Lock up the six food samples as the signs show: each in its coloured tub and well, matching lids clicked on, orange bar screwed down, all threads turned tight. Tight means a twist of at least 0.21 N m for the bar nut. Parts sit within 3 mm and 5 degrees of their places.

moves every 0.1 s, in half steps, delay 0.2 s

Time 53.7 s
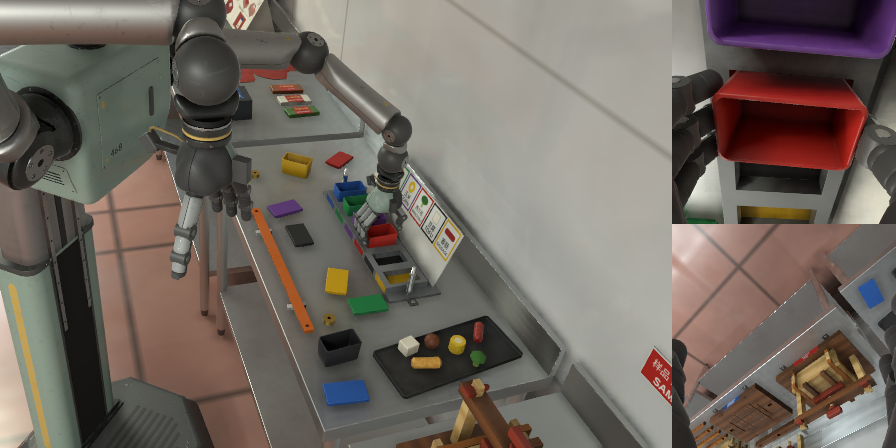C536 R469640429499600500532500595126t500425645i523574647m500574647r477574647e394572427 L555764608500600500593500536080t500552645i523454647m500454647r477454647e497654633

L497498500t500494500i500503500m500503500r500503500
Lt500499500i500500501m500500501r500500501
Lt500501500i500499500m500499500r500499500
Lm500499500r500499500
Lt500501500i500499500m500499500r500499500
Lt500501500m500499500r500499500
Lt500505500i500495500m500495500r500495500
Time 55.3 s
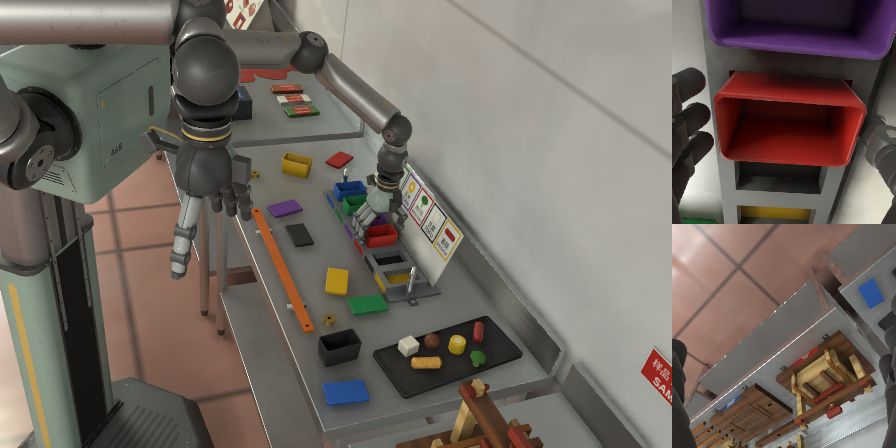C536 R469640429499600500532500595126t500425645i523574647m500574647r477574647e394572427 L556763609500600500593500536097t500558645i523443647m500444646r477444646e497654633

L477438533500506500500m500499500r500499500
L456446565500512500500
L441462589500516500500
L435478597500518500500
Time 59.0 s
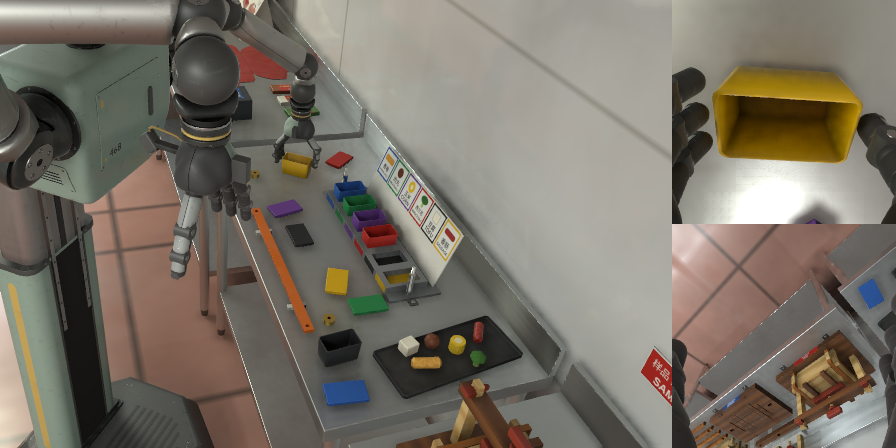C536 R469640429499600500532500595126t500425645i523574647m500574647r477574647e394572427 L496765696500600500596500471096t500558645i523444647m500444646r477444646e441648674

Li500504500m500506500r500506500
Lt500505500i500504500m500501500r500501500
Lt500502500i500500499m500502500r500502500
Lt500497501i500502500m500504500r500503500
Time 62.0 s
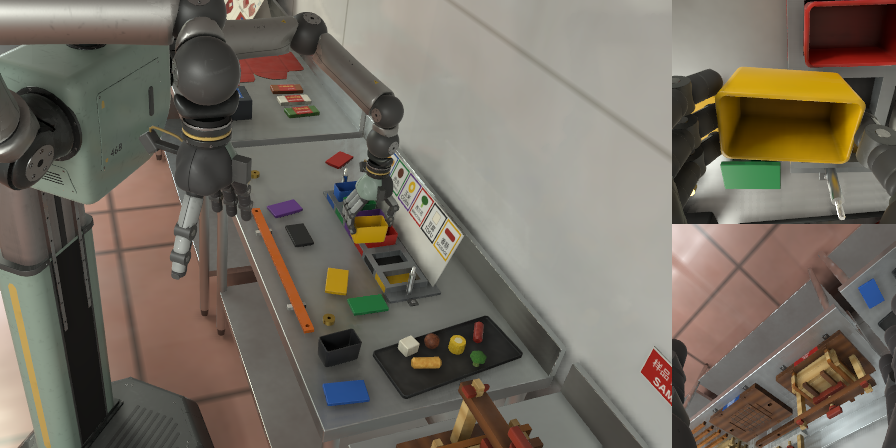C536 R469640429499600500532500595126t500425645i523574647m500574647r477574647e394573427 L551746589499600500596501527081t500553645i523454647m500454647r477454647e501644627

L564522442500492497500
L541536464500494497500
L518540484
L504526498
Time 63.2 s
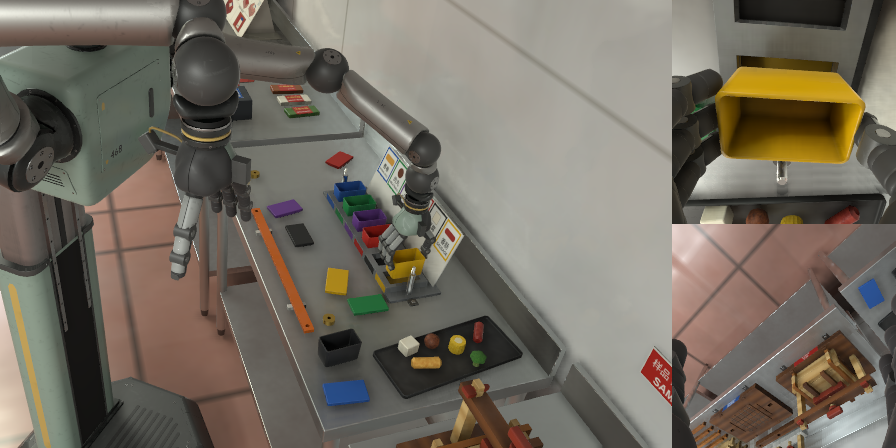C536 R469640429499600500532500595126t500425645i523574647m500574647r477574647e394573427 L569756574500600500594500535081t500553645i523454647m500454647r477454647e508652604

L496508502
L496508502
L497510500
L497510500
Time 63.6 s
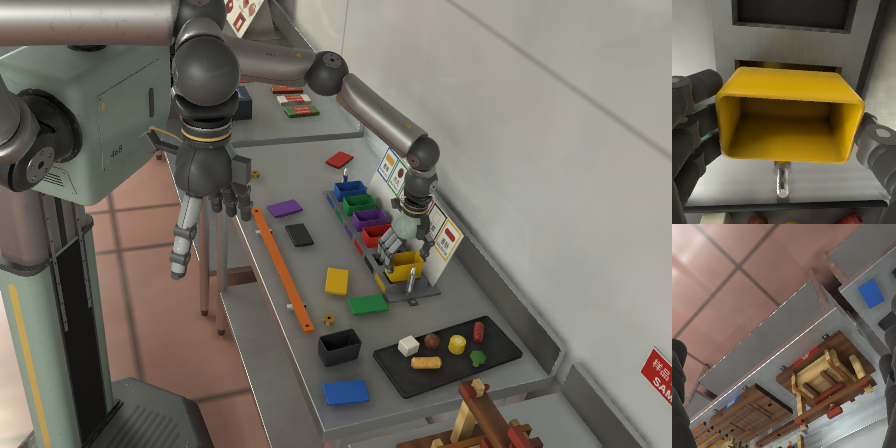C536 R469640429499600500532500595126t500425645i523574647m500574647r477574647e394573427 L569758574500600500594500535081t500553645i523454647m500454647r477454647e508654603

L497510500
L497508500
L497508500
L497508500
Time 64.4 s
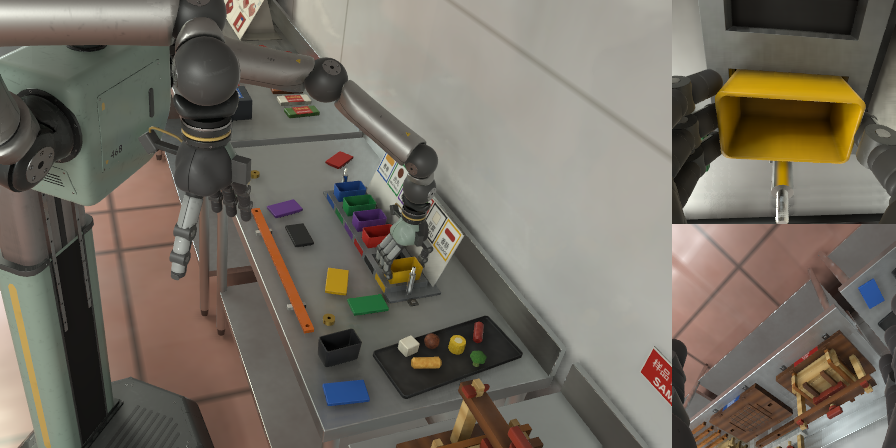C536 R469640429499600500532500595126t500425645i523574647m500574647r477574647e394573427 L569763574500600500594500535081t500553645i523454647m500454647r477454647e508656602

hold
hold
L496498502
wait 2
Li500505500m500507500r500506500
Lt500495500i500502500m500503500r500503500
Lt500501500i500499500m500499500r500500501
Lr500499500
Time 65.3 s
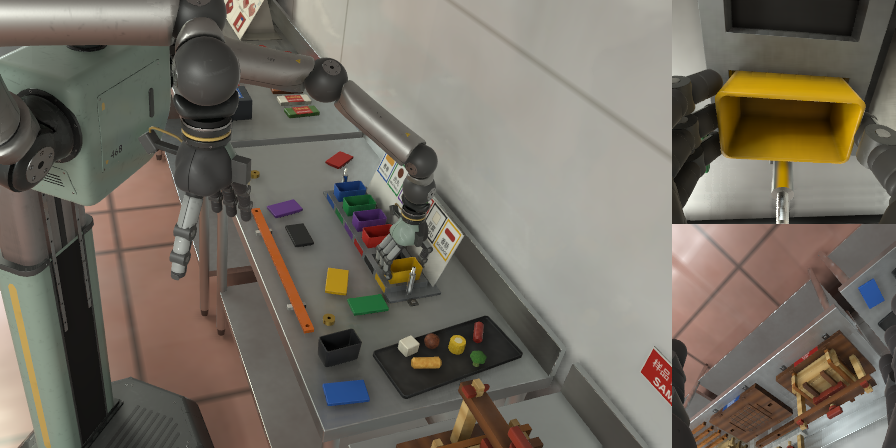C536 R469640429499600500532500595126t500425645i523574647m500574647r477574647e394573427 L569763574500600500594500535081t500553645i523454647m500454647r477454647e508656602

Li500499500m500499500
Lt500501500i500499500m500499500r500499500
Lt500501500i500498500m500498500r500498500
Lt500505500i500494500m500494500r500494500
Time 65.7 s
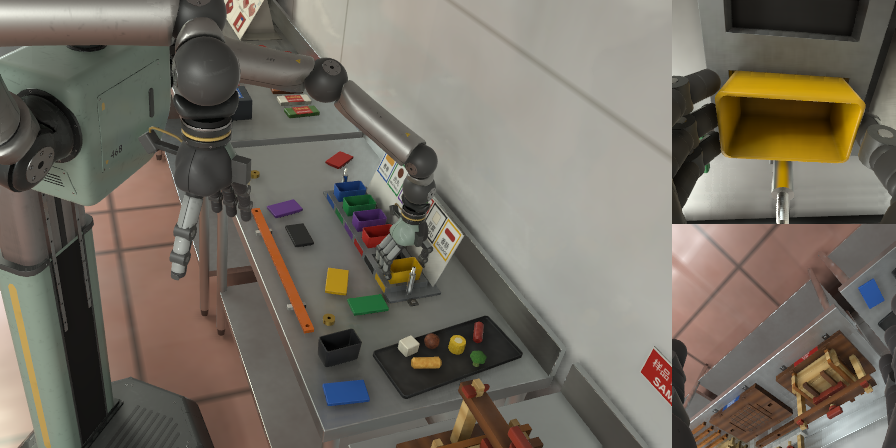C536 R469640429499600500532500595126t500425645i523574647m500574647r477574647e394573427 L569763574500600500594500535085t500555645i523452647m500452647r477452647e508656602

Lt500507500i500492500m500491500r500491500
Lt500504500i500493500
Lt500501500m500496500
hold
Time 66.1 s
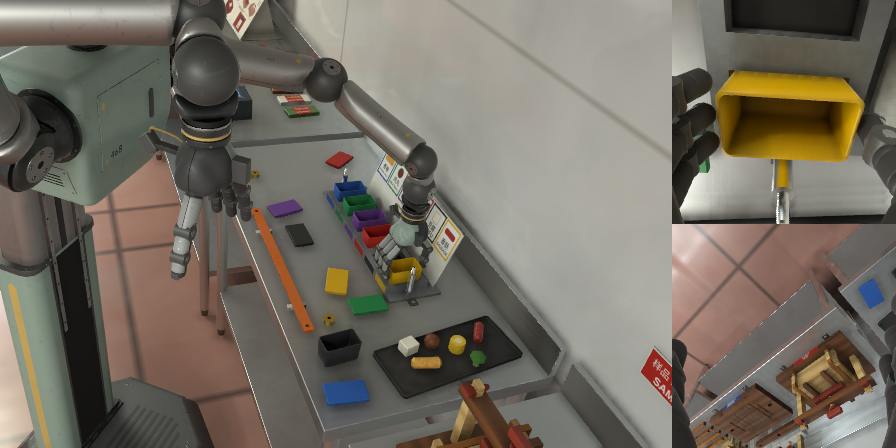C536 R469640429499600500532500595126t500425645i523574647m500574647r477574647e394573427 L569763574500600500594500535097t500559645i523445647m500445647r477445647e508656602

Lt500499500
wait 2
L499494502
L500488503
L500466503
L499438502
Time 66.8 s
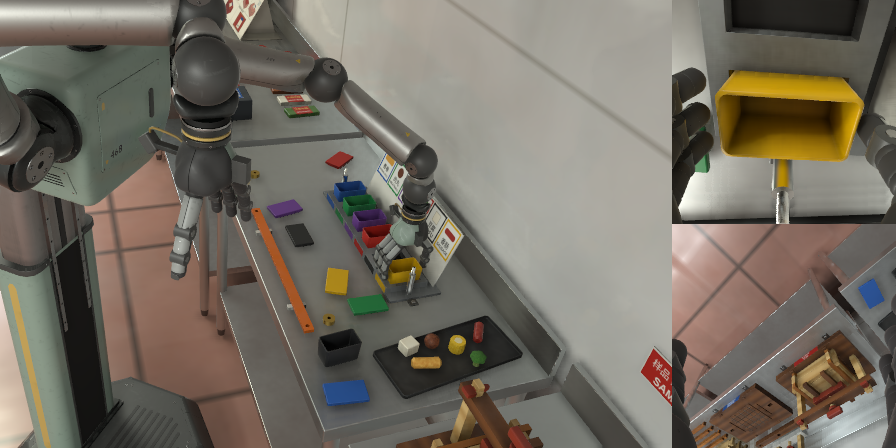C536 R469640429499600500532500595126t500425645i523574647m500574647r477574647e394573427 L569762574500600500594500535096t500558645i523444647m500444647r477444647e508656602

L497440500
L496470502
hold
hold
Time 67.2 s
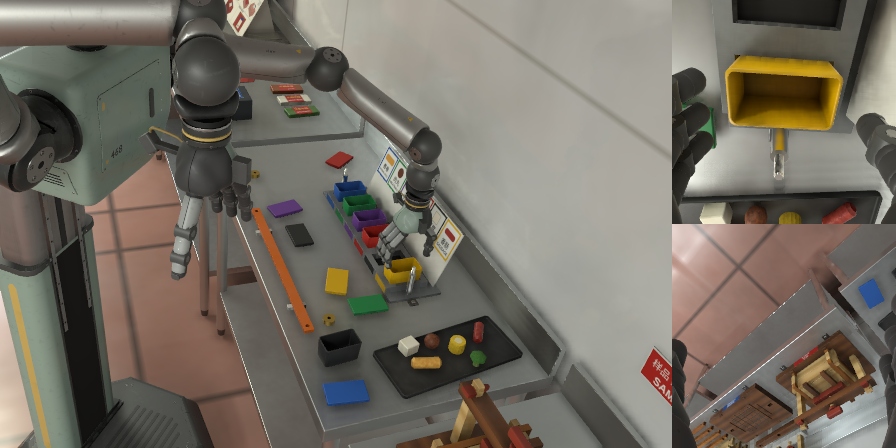C536 R469640429499600500532500595126t500425645i523574647m500574647r477574647e394573427 L569752575500600500594500535096t500558645i523444647m500444647r477444647e508650606

hold
hold
B501500498
L497498500 B506498489
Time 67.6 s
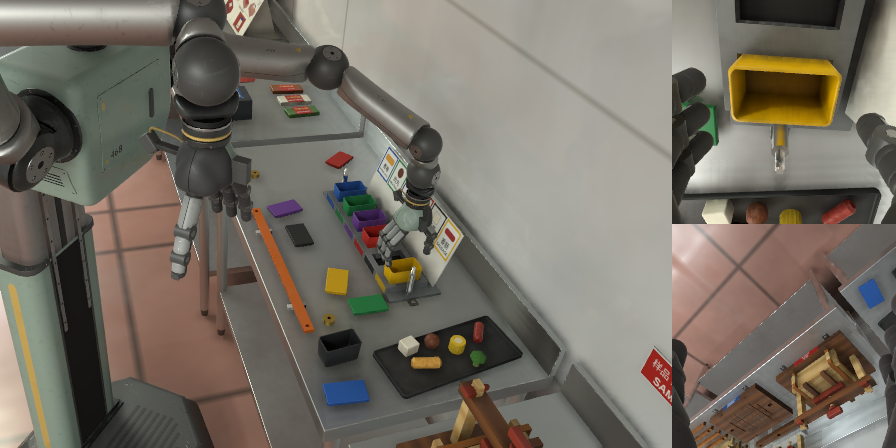C536 R470640429499600500532500595126t500425645i523574647m500574647r477574647e394573427 L569752575500600500594500535096t500558645i523444647m500444647r477444647e508650605

B515496474
B524493458
L502500491502502501500 B532491445
B536489437
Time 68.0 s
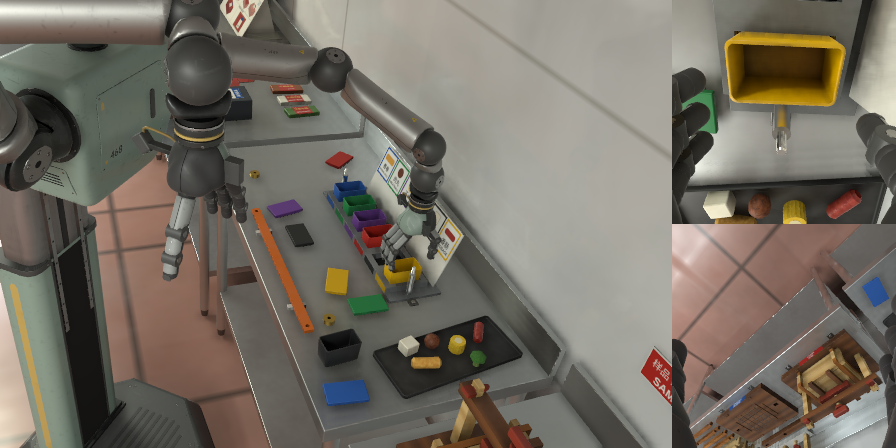C536 R466639424500600500537500593126t500425645i523574647m500574647r477574647e391573424 L574752563501600499595500530096t500558645i523444647m500444647r477444647e518651592

B538488434
B536488437
B531490445
L492494506 B523493458
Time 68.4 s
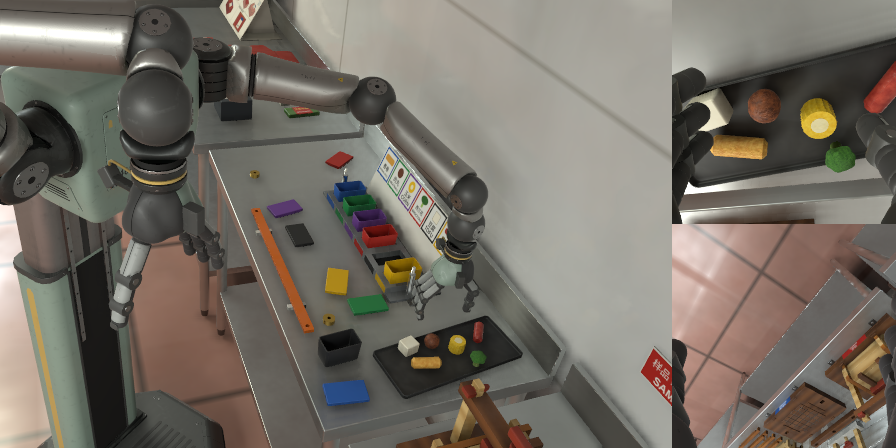C536 R456641395499600501556500583126t500425645i523574647m500574647r477574647e381573415 L590752509500600500600500508096t500558645i523444647m500444647r477444647e539650555

B514496473
hold
hold
hold
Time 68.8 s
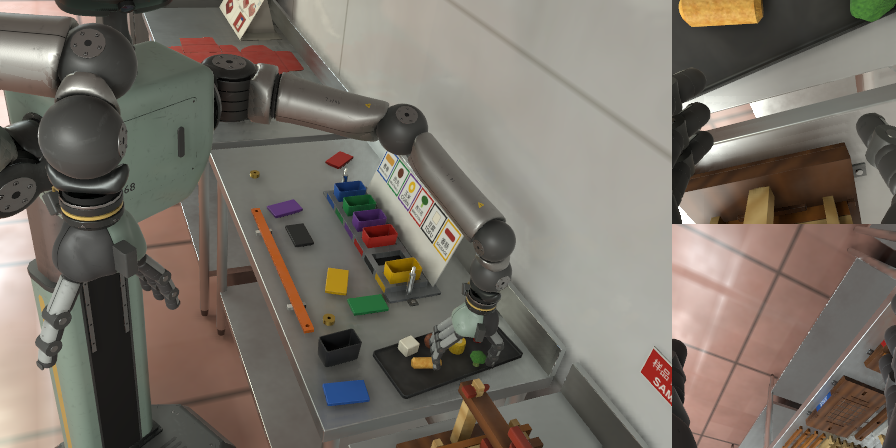C536 R447641385500600501563499577126t500425645i523574647m500574647r477574647e376573412 L592752487500600501600500499096t500558645i523444647m500444647r477444647e546650538

hold
hold
hold
hold
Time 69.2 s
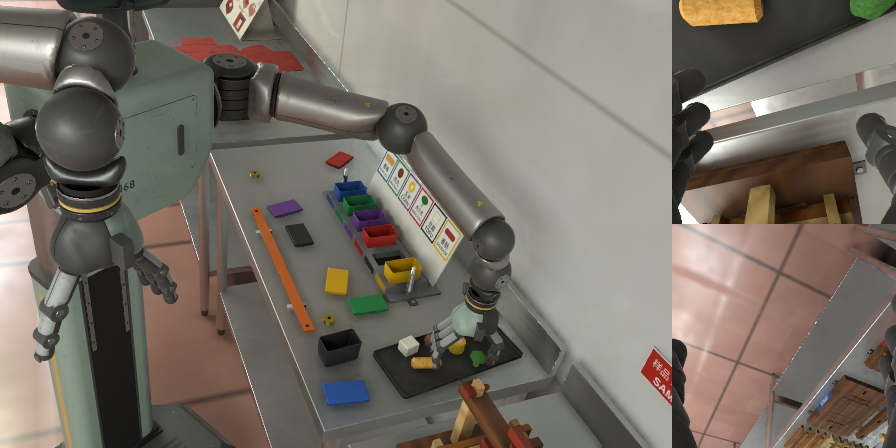C536 R448640388500600500563500578126t500425645i523574647m500574647r477574647e377573412 L592752489500600500600500499096t500558645i523444647m500444647r477444647e546650538

hold
hold
hold
L465496510500496500500t500501500i500499500m500499500
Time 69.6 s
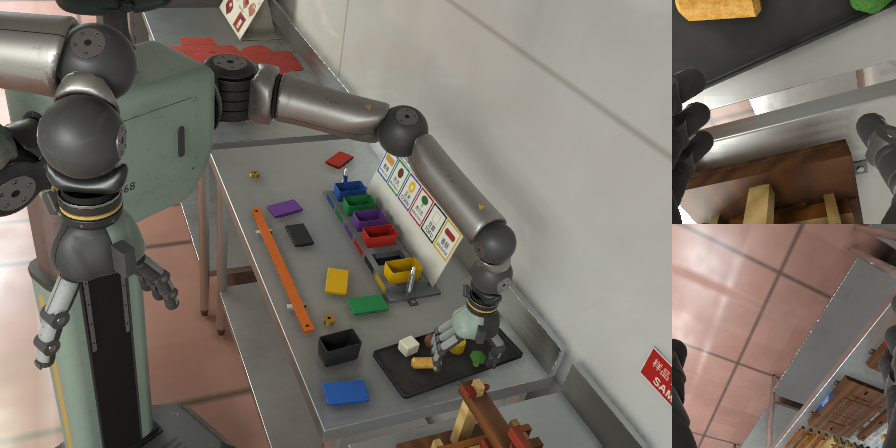C536 R448640387500600501563500578126t500425645i523574647m500574647r477574647e376573412 L592752488500600500600500499096t500558645i523444647m500444647r477444647e546650538

L431496520500490500500
L405492530500484500500
L390490535500480500500
L383490537500476500500
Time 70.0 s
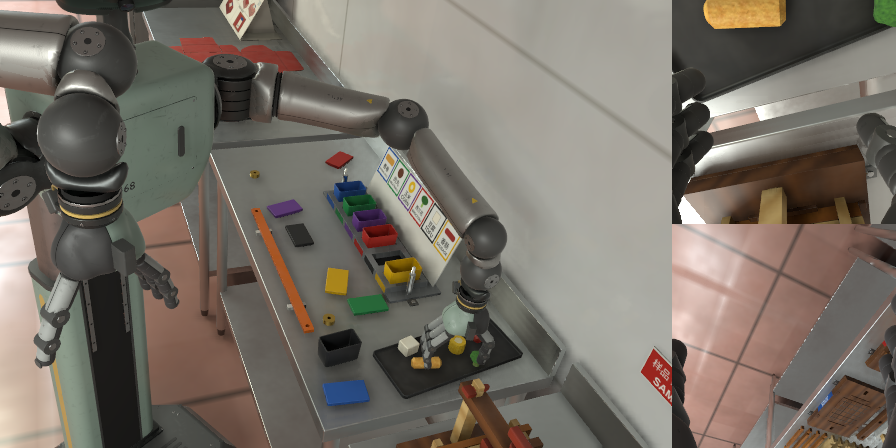C536 R448640387500600501563500578126t500425645i523574647m500574647r477574647e377573412 L583752491500600500600500504097t500559645i523443647m500443647r477444647e547649551

L380492535499472502500e495500561
L380494535500472503500e493500552
L382494534500474503500e492504543
L386492533500476503500e493506533
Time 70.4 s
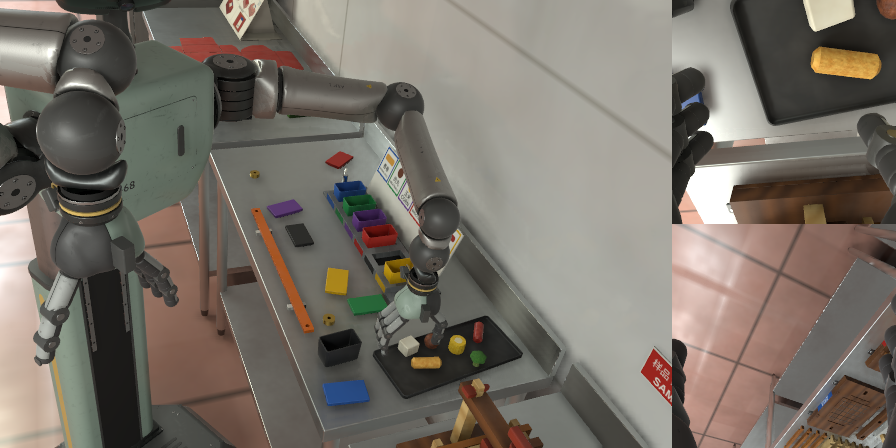C536 R448640387500600501563500578126t500425645i523574647m500574647r477574647e377573412 L557750499501600500597499523098t500559645i523443647m500443647r477444647e546649566

L396494530502480501500e496504520
L410492526502486501500
L434494520500490503500
L463498510
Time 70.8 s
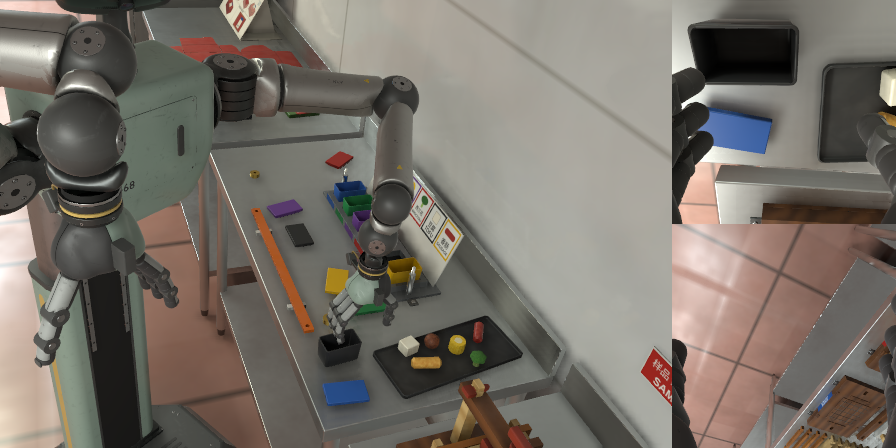C536 R448640387500600501563500578126t500425645i523574647m500574647r477574647e377573412 L534748506501600500592499539098t500559645i523443647m500443647r477444647e545650572

L486500504
L497498500500500500500
L499498502
hold
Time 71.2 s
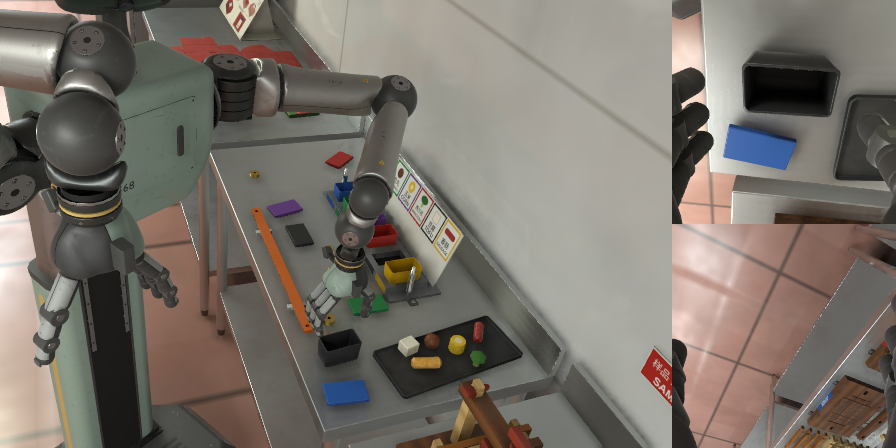C536 R448640387500600501563500578126t500425645i523574647m500574647r477574647e377573412 L527748508500600500591500542098t500559645i523443647m500443647r477444647e544651573

hold
hold
L504524498
L509548495
L508560496
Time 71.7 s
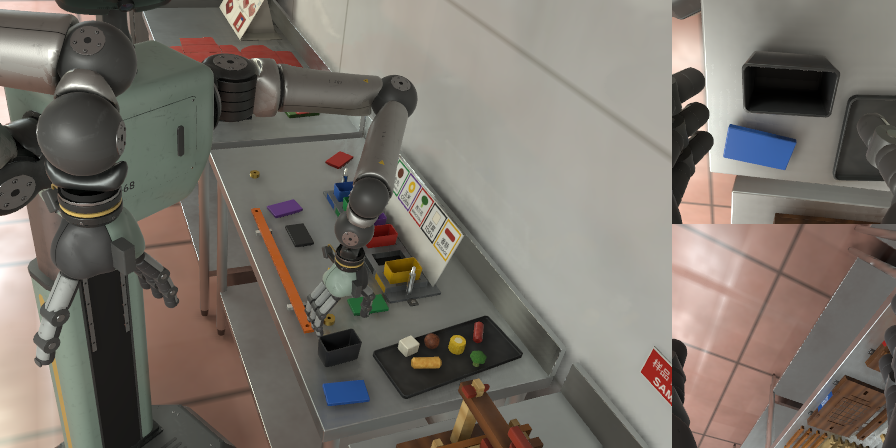C536 R448640387500600501563500578126t500425645i523574647m500574647r477574647e377573412 L528750508500600500591500542098t500559645i523443647m500443647r477444647e544652573

L503560500
L499548502
L496536502
L497520500
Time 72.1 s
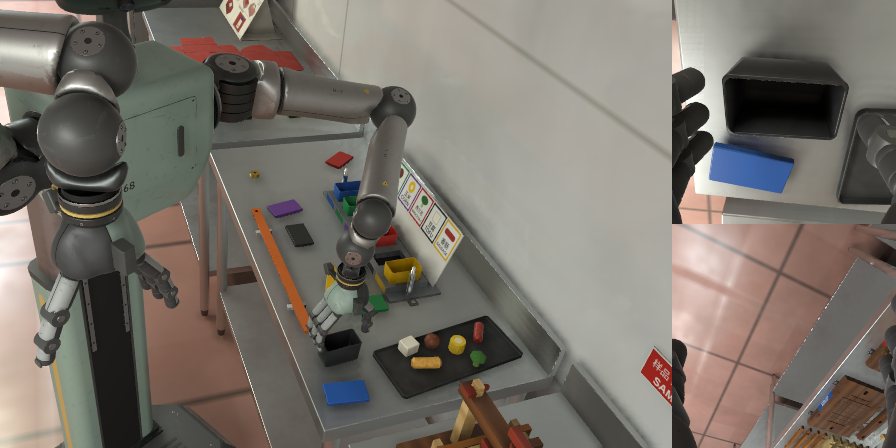C536 R448640387500600501563500578126t500425645i523574647m500574647r477574647e377573412 L529763507500600500591500542098t500559645i523443647m500443647r477444647e544658570

hold
hold
hold
hold
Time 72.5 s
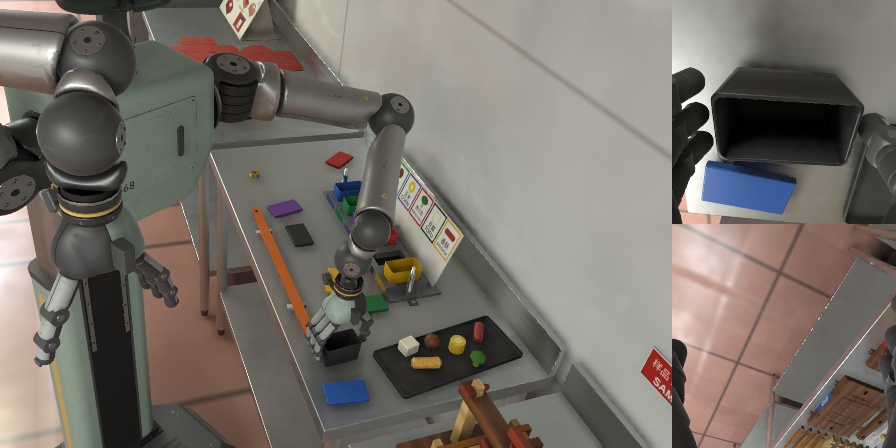C536 R448640387500600501563500578126t500425645i523574647m500574647r477574647e377573412 L529765507500600500591500542098t500559645i523443647m500443647r477444647e544659570

Lt500498500i500501500m500501500r500501500
L499498502t500494500i500505500m500505500r500504500
Lt500491500i500508500m500508500r500508500
Lt500489500i500511500m500511500r500510500
Lt500491500i500505500m500505500r500504500
Lt500499500i500505500m500505500r500504500
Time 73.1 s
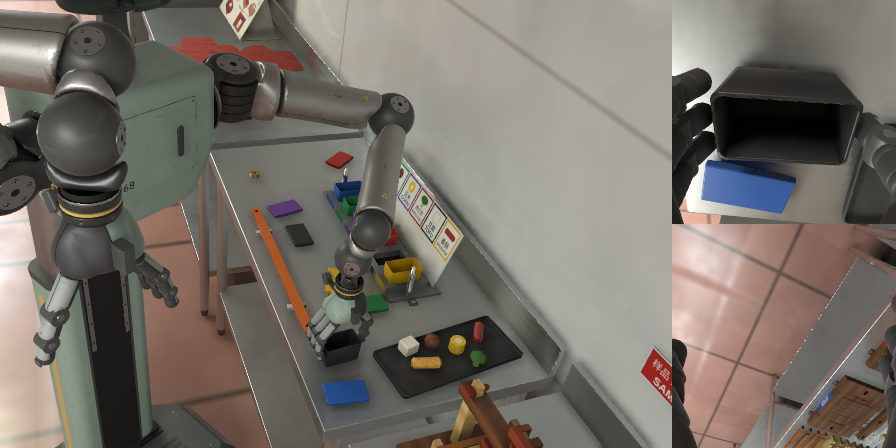C536 R448640387500600501563500578126t500425645i523574647m500574647r477574647e377573412 L529765507500600500591500542084t500552645i523450647m500450647r477450647e544659570

Lt500503500i500501500m500501500r500501500
Lt500498501i500503500m500503500r500503500
Lt500492501i500504500m500504500r500504500
Li500503500m500503500
L499494504t500489500i500507500m500507500r500507500
L506474518
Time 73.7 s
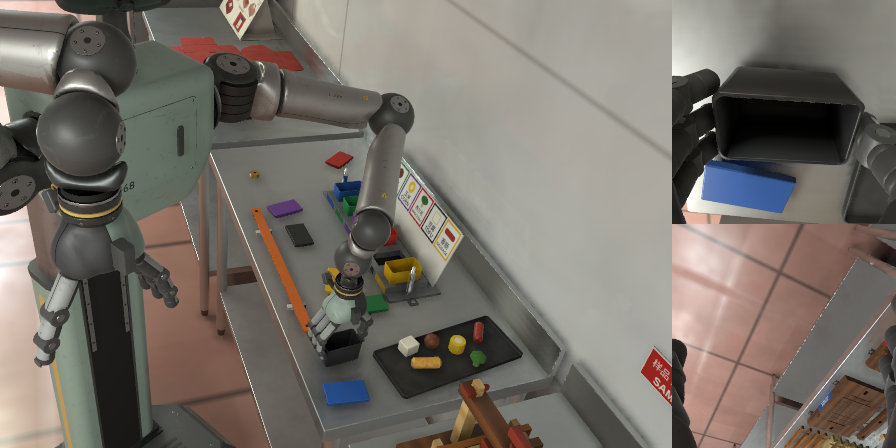C536 R448640387500600501563500578126t500425645i523574647m500574647r477574647e377573412 L529765507500600500591500542082t500551646i523452647m500452647r477452647e544659570

L513454537r500508500
L525452570e482462574
L536460598500502500500r500507500
L539468609500504500500
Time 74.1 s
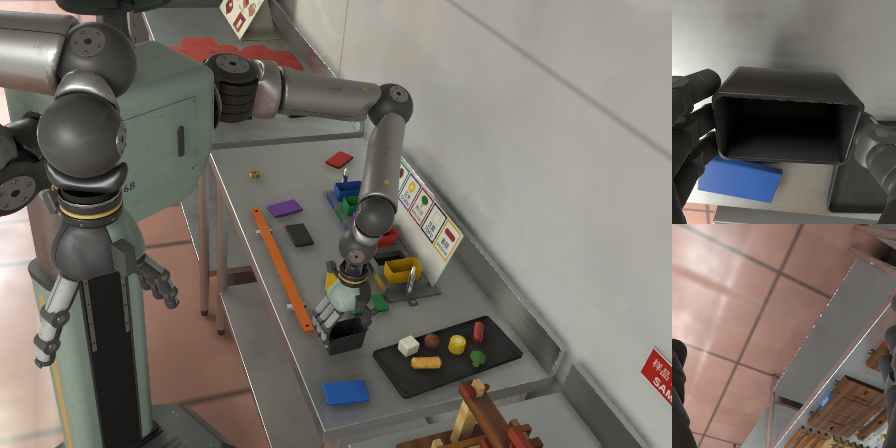C536 R448640387500600501563500578126t500425645i523574647m500574647r477574647e377573412 L533758515500600500591500542081t500551645i523453647m500453647r477453647e542654580

L542470611
L542472608500502500500
L541474610501504498500
L542472611501504498500
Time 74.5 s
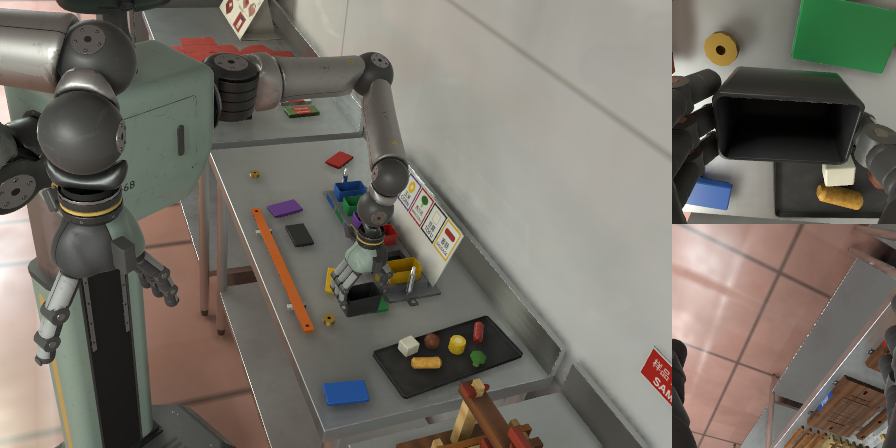C536 R448640387500600501563500578126t500425645i523574647m500574647r477574647e377573412 L542751539500600499592500540081t500551645i523453647m500453647r477453647e530649604

L542470611501504498500
L541472613
L542474611502504501500
L542480611e452500533
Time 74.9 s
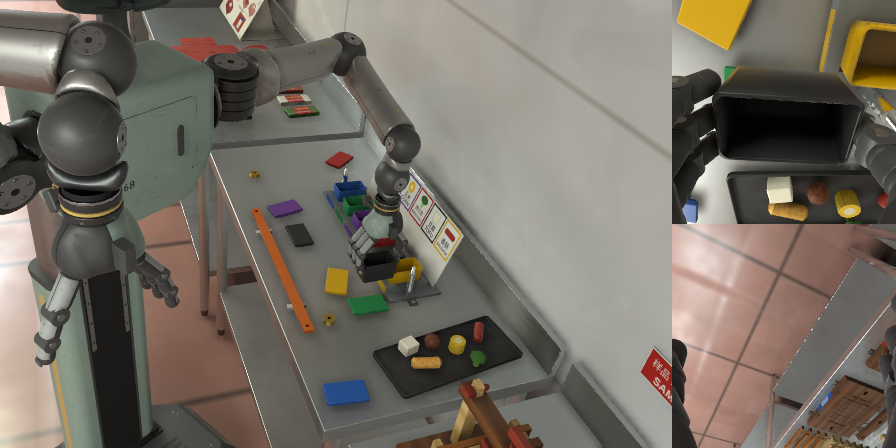C536 R448640387500600501563500578126t500425645i523574647m500574647r477574647e377573412 L551746564500600500593500537081t500551645i523453647m500453647r477453647e515646620

L539492606501502498500e461504525
L534518594501502498500
L526542574
L514554543501502498500
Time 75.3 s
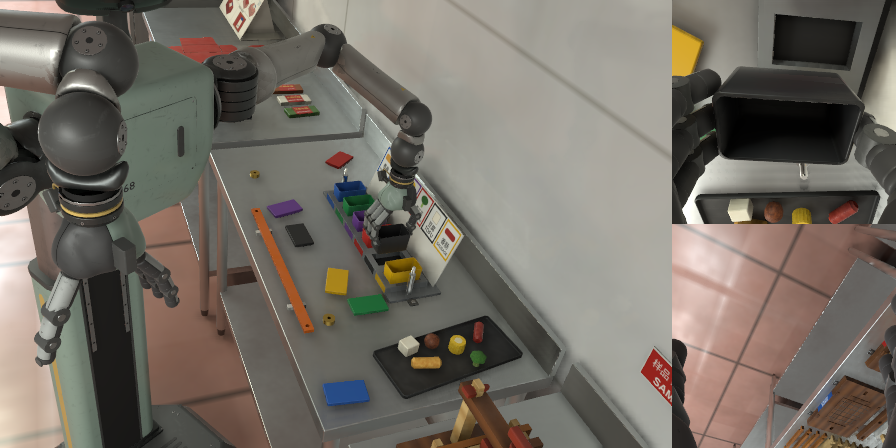C536 R448640387500600500563500578126t500425645i523574647m500574647r477574647e377573412 L560745586500600500594500535081t500551645i523453647m500453647r477453647e506646626

L504548514
L499528502
L497508500
hold
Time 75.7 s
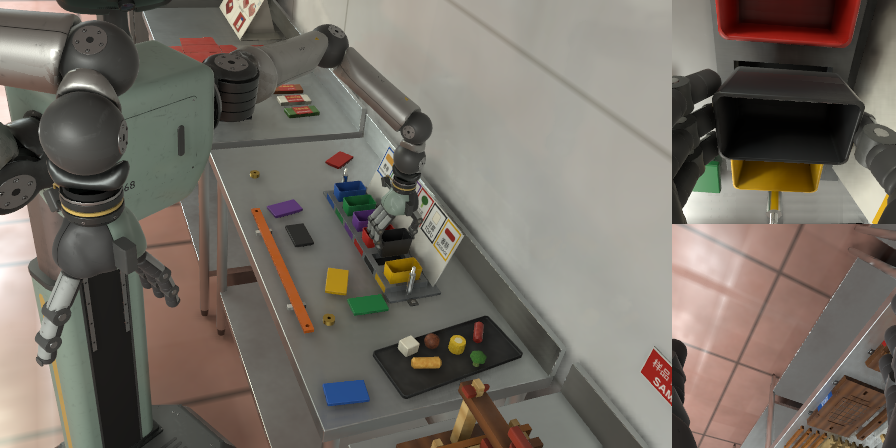C536 R448640387500600501563500578126t500425645i523574647m500574647r477574647e377573412 L563755592500600500594500534081t500551645i523453647m500453647r477453647e509646625

hold
hold
hold
L498496496
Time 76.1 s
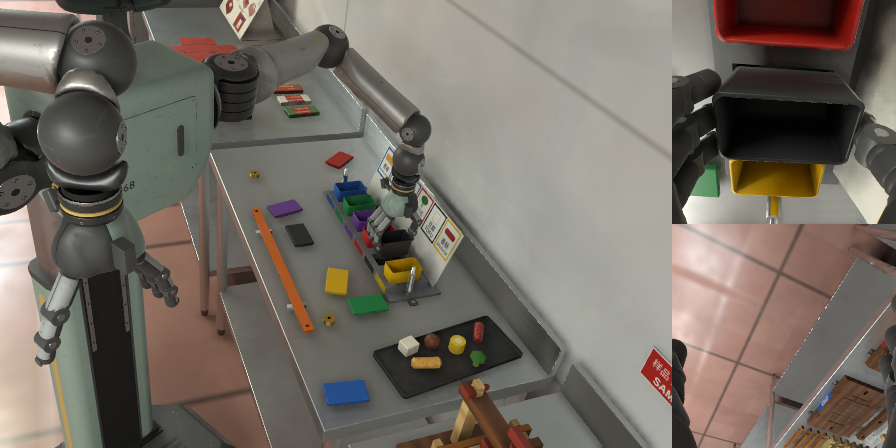C536 R448640387500600501563500578126t500425645i523574647m500574647r477574647e377573412 L562755592500600500594500535081t500551645i523453647m500453647r477453647e508646625

hold
L498498496
L498498499
hold
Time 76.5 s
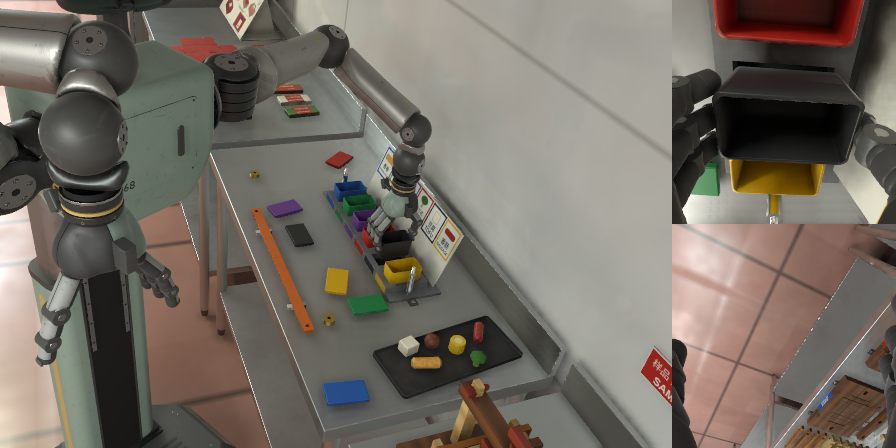C536 R448640387500600501563500578126t500425645i523574647m500574647r477574647e377573412 L563755592500600500594500535081t500551645i523453647m500453647r477453647e509646625

hold
L496500499
L494504498
L495508496
L495508496
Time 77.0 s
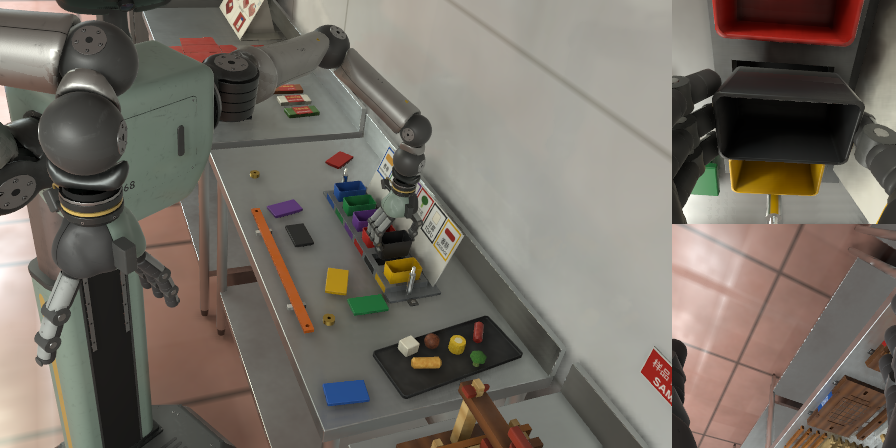C536 R448640387500600501563500578126t500425645i523574647m500574647r477574647e377573412 L562756592500600500594500535081t500551645i523453647m500453647r477453647e509646625

L496508499
L496508499
L498508499
L498508499
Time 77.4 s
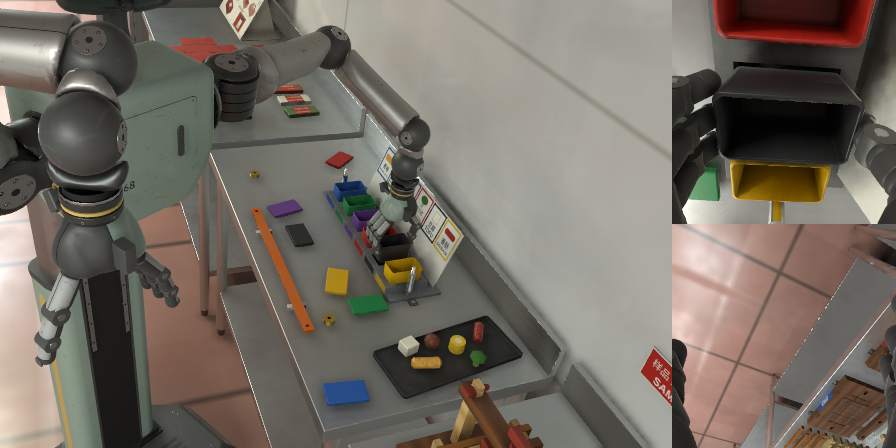C536 R448640387500600501563500578126t500425645i523574647m500574647r477574647e377573412 L562758591500600500594500535081t500551645i523453647m500453647r477453647e510646624

L497508500
L497510500
L497510500
L497508500
